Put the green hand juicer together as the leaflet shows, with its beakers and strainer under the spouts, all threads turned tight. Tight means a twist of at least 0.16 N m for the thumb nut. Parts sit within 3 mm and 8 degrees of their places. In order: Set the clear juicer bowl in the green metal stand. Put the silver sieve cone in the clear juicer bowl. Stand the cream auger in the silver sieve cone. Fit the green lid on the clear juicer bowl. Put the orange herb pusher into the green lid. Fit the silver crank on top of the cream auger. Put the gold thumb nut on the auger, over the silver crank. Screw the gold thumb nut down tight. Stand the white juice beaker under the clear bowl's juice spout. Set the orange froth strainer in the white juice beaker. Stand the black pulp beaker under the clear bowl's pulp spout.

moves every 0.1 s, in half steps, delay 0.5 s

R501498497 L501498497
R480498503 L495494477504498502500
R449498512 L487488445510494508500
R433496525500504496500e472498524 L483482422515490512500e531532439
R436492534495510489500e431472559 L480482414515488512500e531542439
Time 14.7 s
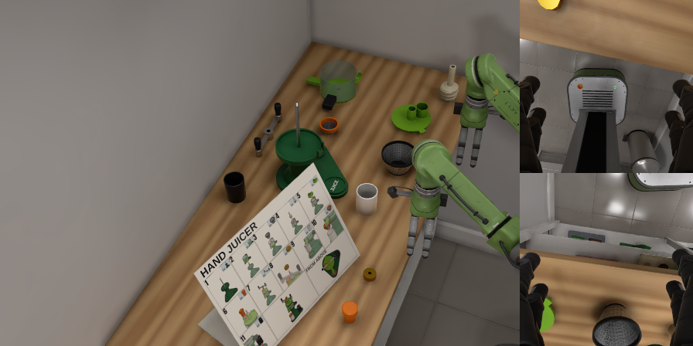C547 R613860597500600500473500404126t518426647i518574647m482574647r482426647e662821543 L570860525500600500527500596126t518574647i518426647m482426647r482574647e619813468

R453480545493514481500 L484484428511490510500e526532454
R472466557495516480500 L489490448506494506500e517518471
R489462551495512484500 L494494471504498502500
R502468534498508489500
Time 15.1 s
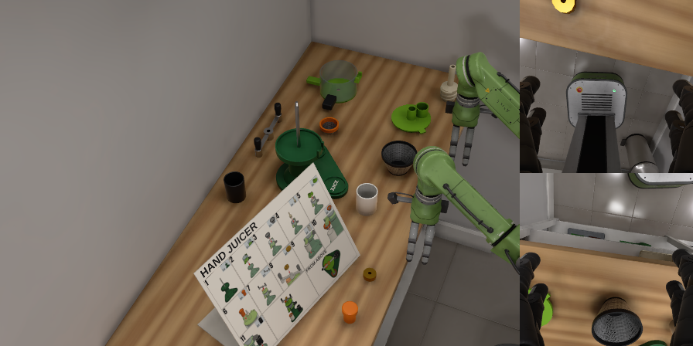C547 R604860600501600500472500404126t518426647i518574647m482574647r482426647e655820548 L567858516495600506523495597126t518574647i518426647m482426647r482574647e623816459

R507476515501506495500
R505486504
R503494498500500500500
hold
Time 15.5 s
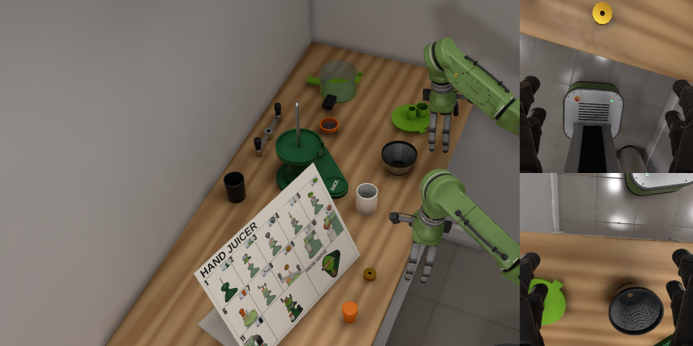C547 R597854612516598493462499407126t518426647i518574647m482574647r482426647e642808562 L564855505490599513519490598126t518574647i518426647m482426647r482574647e627821452

hold
hold
B502497501
B506490502
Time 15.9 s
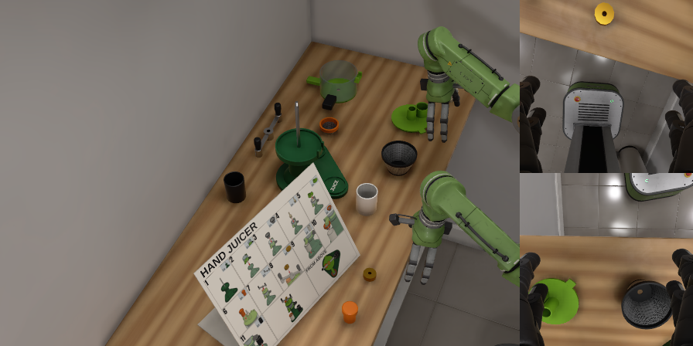C547 R598851613517598493460500408126t518426647i518574647m482574647r482426647e640804564 L564855505490599512519490598126t518574647i518426647m482426647r482574647e627821452

B511479504
B517468506
B522459508
B526452509
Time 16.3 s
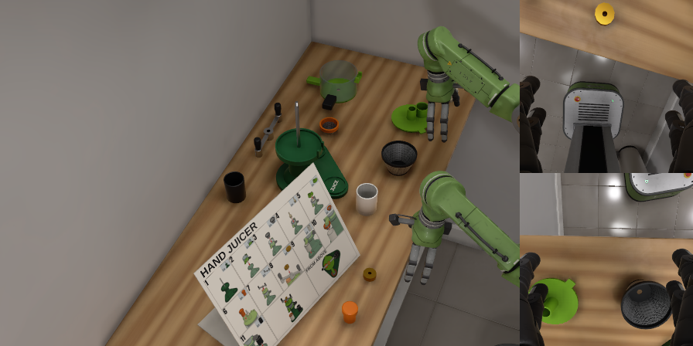C547 R597851614517598493461500408126t518426647i518574647m482574647r482426647e640804564 L564855505490599512518490598126t518574647i518426647m482426647r482574647e627821452

B529446509
B531444510
B531443511
B531444511
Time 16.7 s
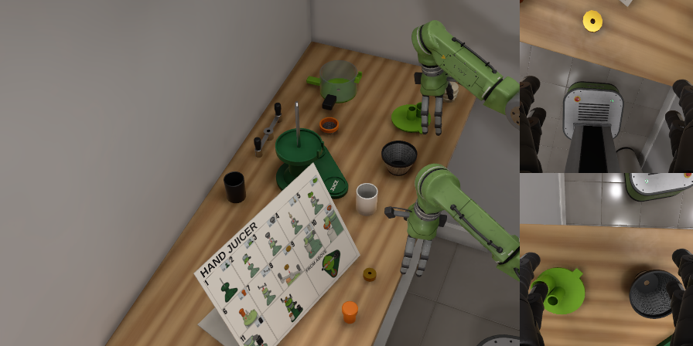C547 R592851624517598494462501407126t518426647i518574647m482574647r482426647e636804577 L561855516489599512517489598126t518574647i518426647m482426647r482574647e624821465

B529447510
B526453509
B522460508
B517468506
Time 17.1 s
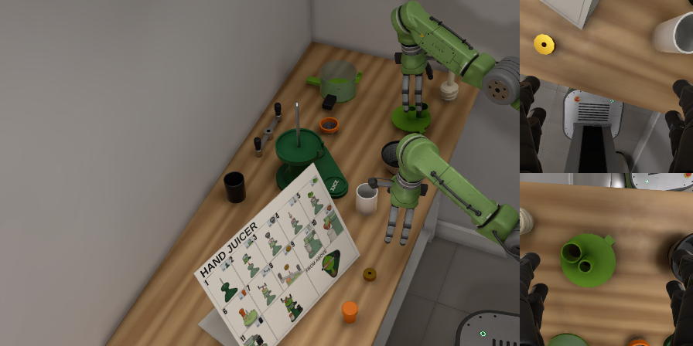C547 R582852649518598494465500406126t518426647i518574647m482574647r482426647e627804602 L553855540489599511514490599126t518574647i518426647m482426647r482574647e619821489

B512477504
B506488502
hold
hold
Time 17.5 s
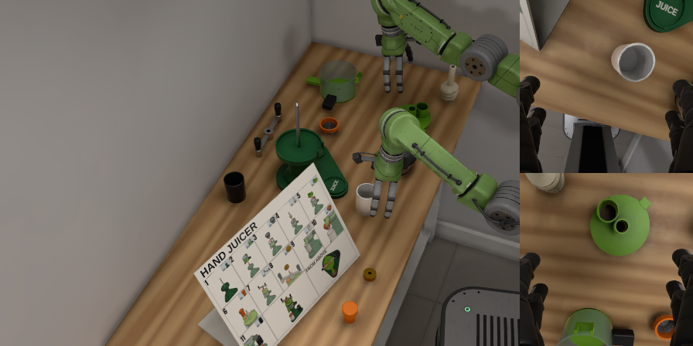C547 R572852670518598494467500405126t518426647i518574647m482574647r482426647e618804623 L546855559489599511511490599126t518574647i518426647m482426647r482574647e613821510

hold
hold
hold
hold
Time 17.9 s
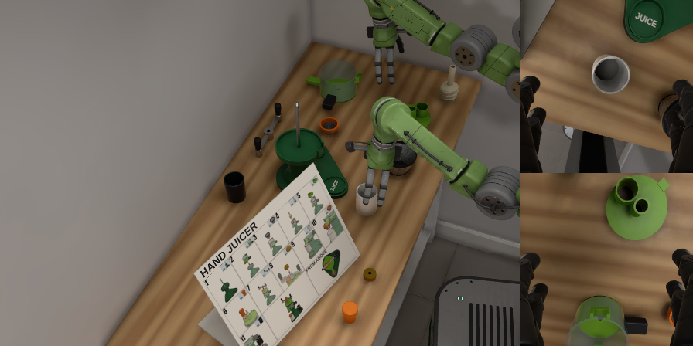C547 R569852675518598494468500405126t518426647i518574647m482574647r482426647e616804629 L544855565489599511511490599126t518574647i518426647m482426647r482574647e612821517

hold
R503498496
hold
hold
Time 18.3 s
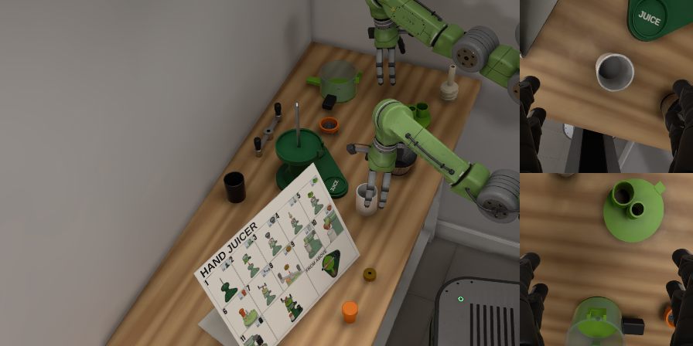C547 R569851675518598494468500405126t518426647i518574647m482574647r482426647e616804629 L544855564489599511511490599126t518574647i518426647m482426647r482574647e611821517

R463500516501496502500e469490522
R425504538499494503500e437490543 Le498498501
R407504547500492504500
R406506545500490504500
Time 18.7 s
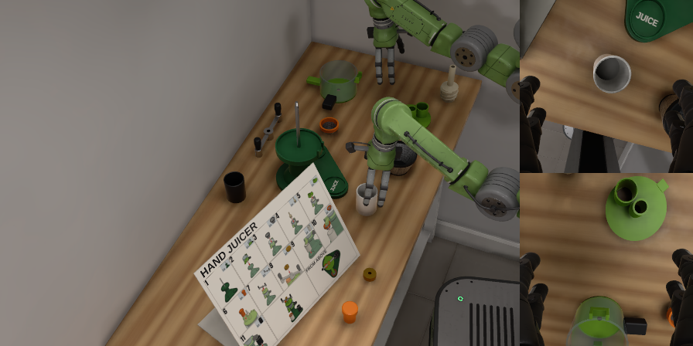C547 R569852675518598494468500405126t518426647i518574647m482574647r482426647e616804629 L545855564489599511511490599126t518574647i518426647m482426647r482574647e611821517

R408502544501490506500
R411502541502490508500
R414502539503486510500
R421506538504482512500
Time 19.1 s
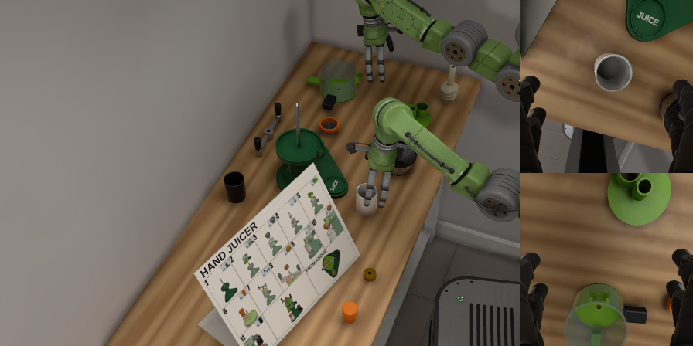C547 R557853681517598494472499404126t518426647i518574647m482574647r482426647e605802637 L545855564489599511511490599126t518574647i518426647m482426647r482574647e611821517

R447510524503478514500
R479516508502472517500
R500520500504468516500
R505520497504468516500
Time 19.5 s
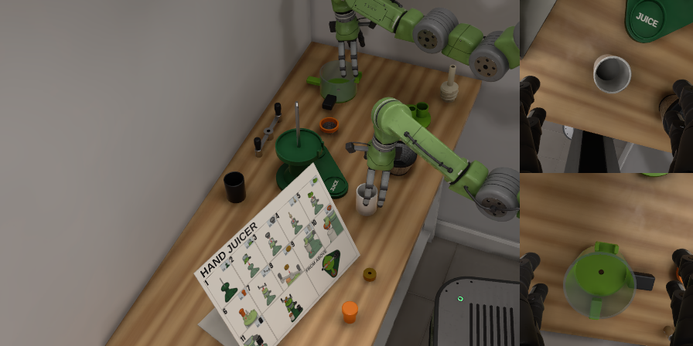C547 R535854692514599495482498402126t518426647i518574647m482574647r482426647e589797647 L544855564488599511511490599126t518574647i518426647m482426647r482574647e612821517

R504514496504474512500
R503508496504484507500
R501504497502492504500
hold
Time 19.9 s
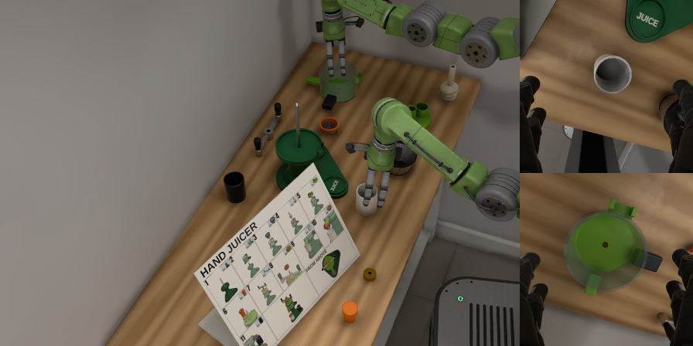C547 R530858695506600498499498400126t518426647i518574647m482574647r482426647e588799648 L544855565489599511511490599126t518574647i518426647m482426647r482574647e612821517

hold
hold
hold
hold
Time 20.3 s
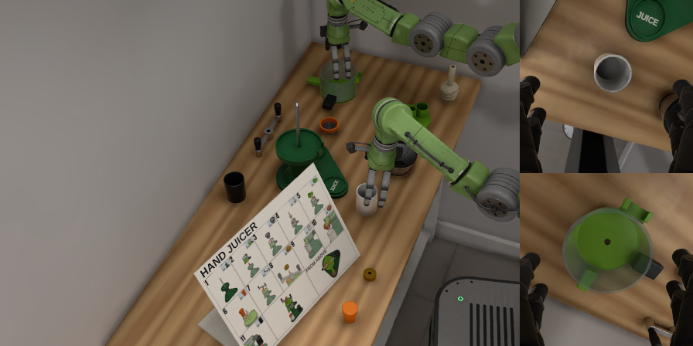C547 R530860694500600500513500401126t518426647i518574647m482574647r482426647e591804646 L545855564489599511511490599126t518574647i518426647m482426647r482574647e611821517

R504496496
R504494494
hold
hold
R505522497500502500500
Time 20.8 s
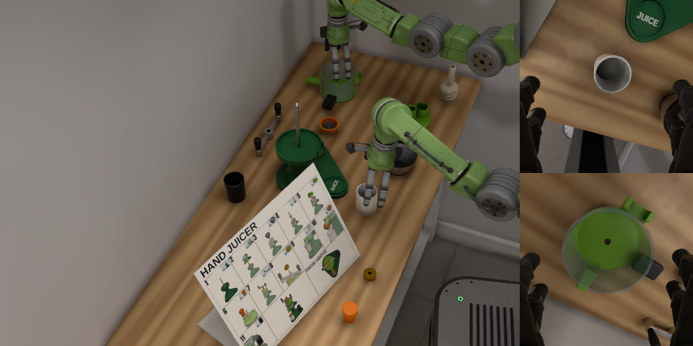C547 R530860695500600500513500401126t518426647i518574647m482574647r482426647e591805646 L544855564489599511511490599126t518574647i518426647m482426647r482574647e612821517

R507546496
R507554496
R504546498
R501530497
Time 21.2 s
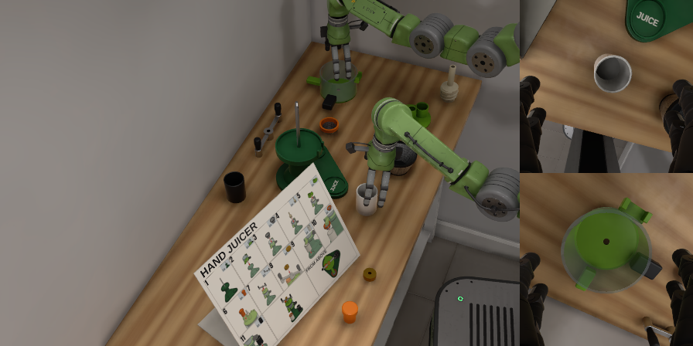C547 R530860694500600500513500401126t518426647i518574647m482574647r482426647e591805646 L544855564489599511511490599126t518574647i518426647m482426647r482574647e612821517

R503516496
R503504496
hold
hold
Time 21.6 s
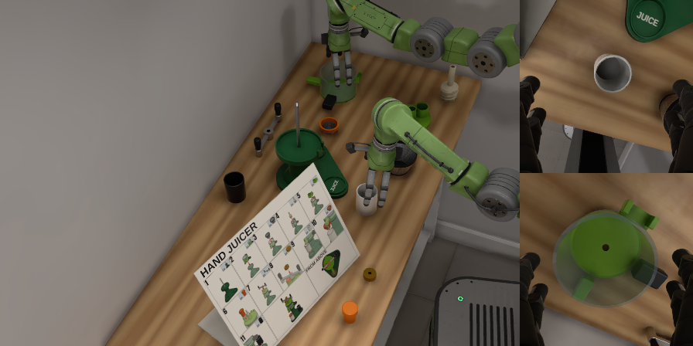C547 R531869694500600500512500401126t518426647i518574647m482574647r482426647e592809646 L544855564489599511511490599126t518574647i518426647m482426647r482574647e612821517

Rt500505500i500495500m500495500r500505500
hold
Rt500504500i500496500m500496500r500504500
Rt500503500i500496500m500496500r500504500
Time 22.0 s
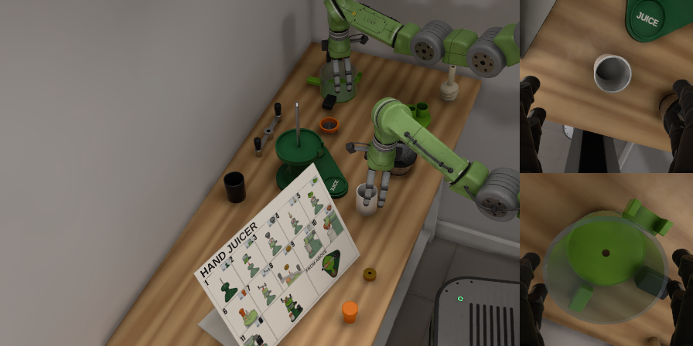C547 R531873694500600500512500401126t518426647i518574647m482574647r482426647e592810646 L544855564489599511511490599126t518574647i518426647m482426647r482574647e612821517

Rt500503500i500496500m500496500r500504500
Rt500503500i500496500m500496500r500504500
Rt500503500i500496500m500496500r500504500
Rt500503500i500496500m500496500r500499500
Rt500503500i500501500m500501500
Rt500504501i500492502m500492502r500510502
Rt500512503i500481503m500481503r500521503
R503494496t500517503i500471502m500471502r500529502
R503478496t500517502r500527502
R501460497500498500500
R501448497500486500500i500474502r500527502
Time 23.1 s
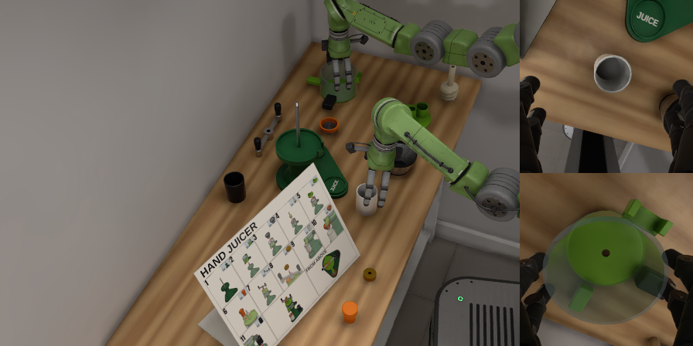C547 R531873694500600500512500401111t519436647i518563647m482563647r482436647e592810646 L544855564489599511511490599126t518574647i518426647m482426647r482574647e612821517

R503446496503470501500
R501448493503462501500
R497448490503462501500
R493450481503462501500
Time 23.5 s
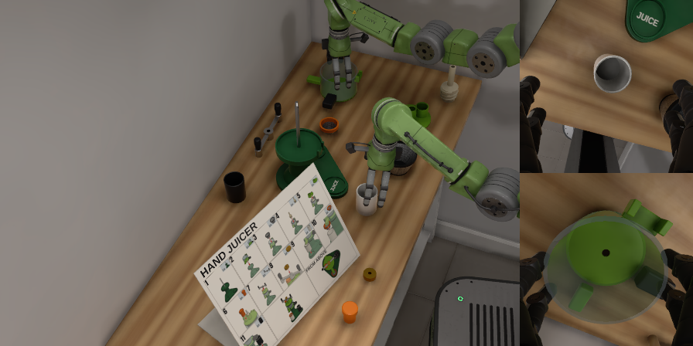C547 R531868694500600500514500401108t519437647i518561648m482562647r482437647e592809646 L544855565489599511511490599126t518574647i518426647m482426647r482574647e612821517

R488450472503462501500
R484452463502464499500
R481450458502464499500
R479452454503462501500
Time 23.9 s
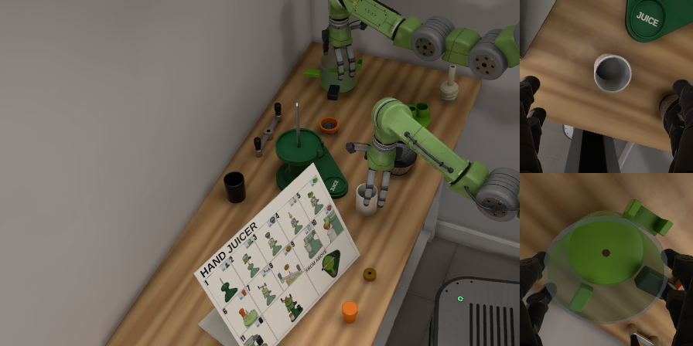C547 R530857693499600502539502408108t519437647i518561648m482562647r482437647e592805645 L544855564489599511511490599126t518574647i518426647m482426647r482574647e612821517

R478452453503462501500
R478454453503464501500
R478452453503464501500
R479454454504462498500
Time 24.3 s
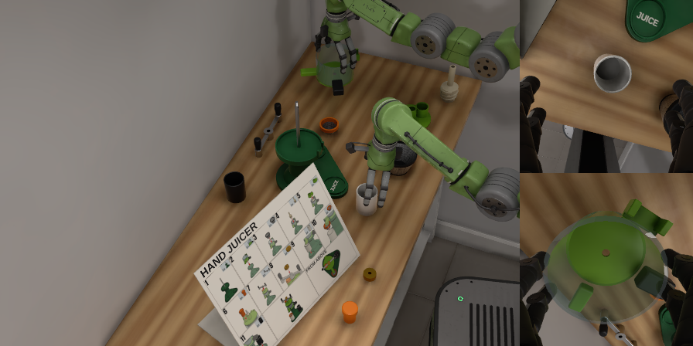C547 R526848686498600503563504422108t519437647i518561648m482562647r482437647e590801641 L544855564489599511511490599126t518574647i518426647m482426647r482574647e612821517

R478454453502462499500
R478456453503462501500
R480456452503464501500
R479456450502464499500
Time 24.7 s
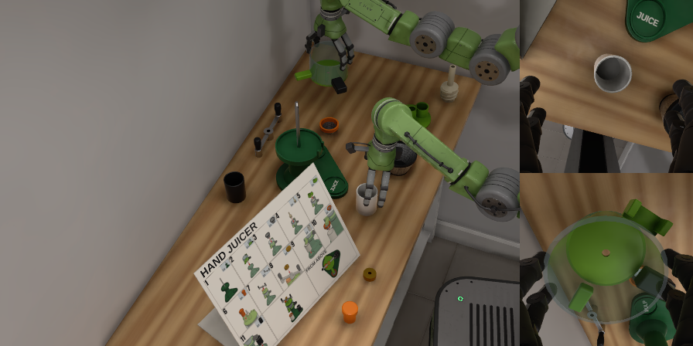C547 R521839676497600505582506443108t519437647i518561648m482562647r482437647e589796636 L544855564489599511511490599126t518574647i518426647m482426647r482574647e612821517

R480456452502464499500
R482458451503462501500
R481460449503462501500
R480458447504462500500
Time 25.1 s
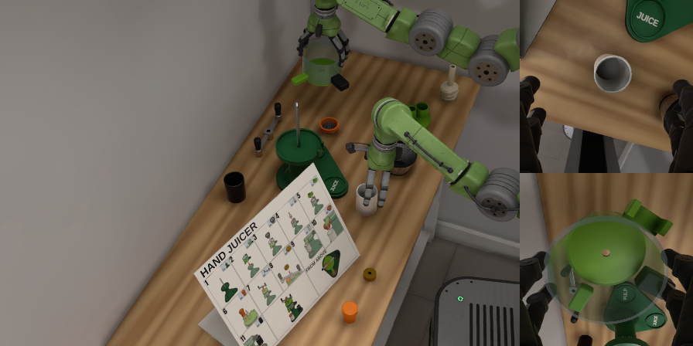C547 R516830667496600506594506467108t519437647i518561648m482562647r482437647e587790631 L544855564489599511511490599126t518574647i518426647m482426647r482574647e612821517

R482456446504464500500
R484456445502464499500
R486456445502462499500
R487456444502462499500
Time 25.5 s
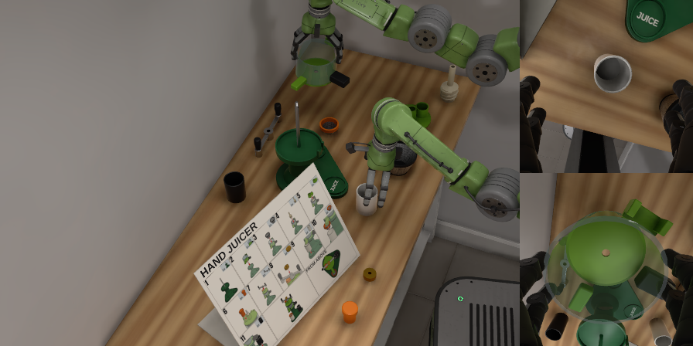C547 R512823658494600507599506492108t519437647i518561648m482562647r482437647e585783627 L544855564489599511511490599126t518574647i518426647m482426647r482574647e612821517

R490454440504464498500
R491450437504464498500
R489450434502462499500
R489448429501462497500
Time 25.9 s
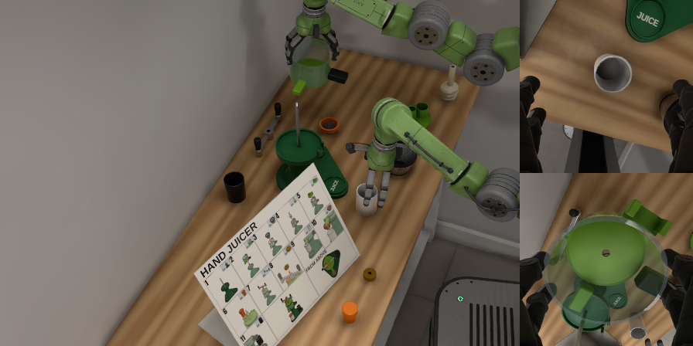C547 R507814647493599507598506519108t519437647i518561648m482562647r482437647e583776621 L544855564489599511511490599126t518574647i518426647m482426647r482574647e612821517

R486448424500462496500
R483448417500464496500
R480454412501464497500e464484460 Le496498502
R477464406501462497500
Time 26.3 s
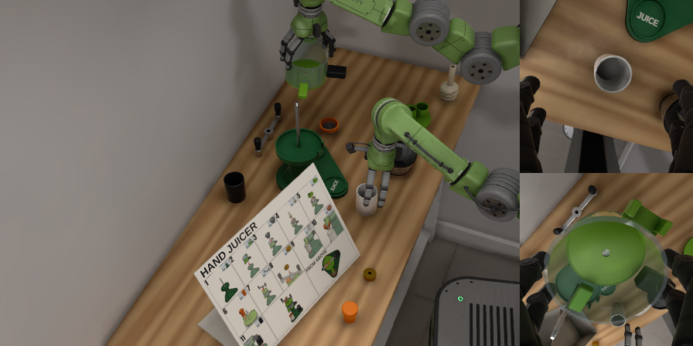C547 R504803632492599507587503549108t519437647i518561648m482562647r482437647e581769615 L544855564489599511511490599126t518574647i518426647m482426647r482574647e612821517

R476478407500462500500
R482486424500462500500
R490492449499464498500t499516502i501474502m501473502r501527502
R497496477498464496500i501474502m501473502r501527502
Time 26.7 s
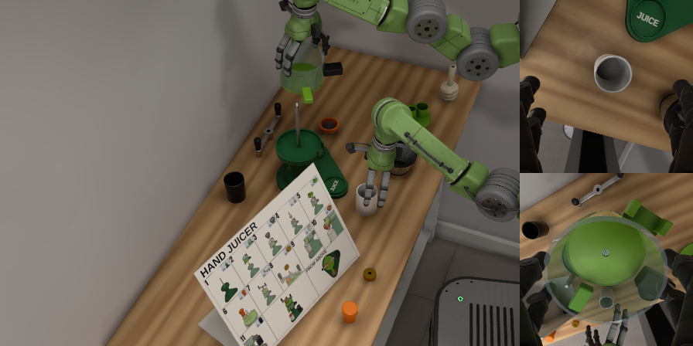C547 R500795617494600506573500568108t519437647i518561648m482562647r482437647e576762607 L544855564489599511511490599126t518574647i518426647m482426647r482574647e612821517

R501500493498462496500i501474502m501473502r501527502e488496499
R504502500498462496500i501474502m501473502r501527502
R505502502498464496500i501474502m501473502r501527502
R505502502498464496500i501474502m501473502r501527502e491492505
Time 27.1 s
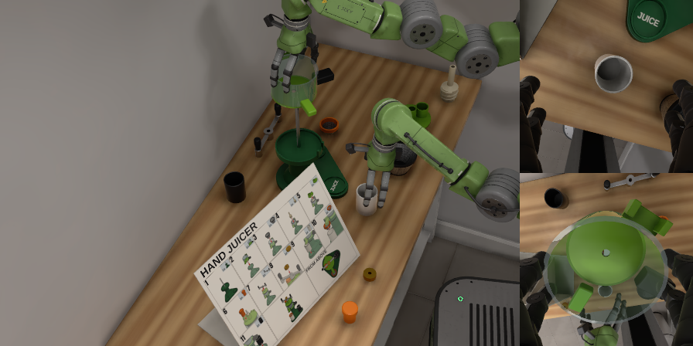C547 R496792601494600505552499586108t519437647i518561648m482562647r482437647e572758600 L544855564489599511511490599126t518574647i518426647m482426647r482574647e612821517

R504504500499462494500i501474502m501473502r501527502
R504504500499462494500i501474502m501473502r501528502e488496504
R504502500498466496500i501474502m501473502r501528502
R503502501499474498500i501474502m501473502r501528502
